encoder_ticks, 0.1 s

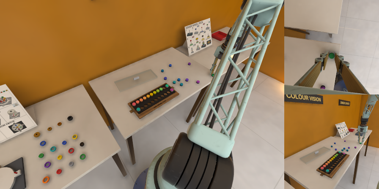R joints 67 60 74 0 46 -157, 407 -877 892, 0 0 -100, -100 0 0, 31. Torso joints 218. Camera 43 165 1645, 53 -38 -76, -58 -81 0
2806,2736,2889,2045,2567,267,31,218

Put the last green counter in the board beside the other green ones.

2806,2736,2889,2045,2568,267,0,218
